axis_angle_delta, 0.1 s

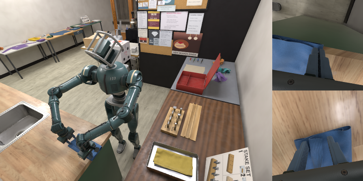R 499 -181 88, -15 2 -99, -98 13 15, 40. L 562 47 93, 1 -1 -100, 99 -13 1, 2. Base. Camera 847 563 1005, -73 -32 -61, -35 93 -7

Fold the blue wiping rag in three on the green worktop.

right position: 1.0 -0.2 0.2; rotation: -0.21 -0.98 0.00 1.6
left position: -0.1 0.0 0.0; rotation: 0.14 0.98 -0.10 0.1; gripper: 0.0
